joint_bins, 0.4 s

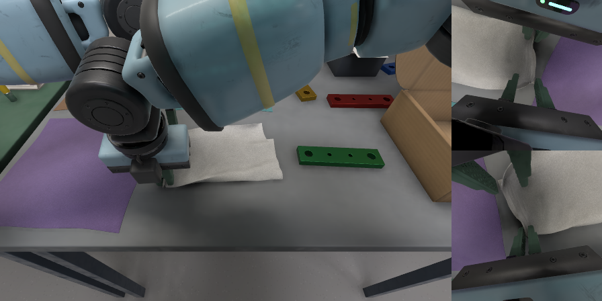R joints 150 -7 -110 92 109 -68 88, 436 109 15, 14 1 -99, 8 -100 0, 8. L joints 132 29 -92 92 104 -94 -112, 523 123 35, -12 -1 -99, -8 100 0, 33. Torso joints 311. Base. Head 0 50. Camera 221 0 347, 64 0 -77, 0 -100 0

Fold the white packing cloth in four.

128 128 128 127 128 128 127 18 131 126 131 130 127 127 133 78 128 128 128 128 128 128
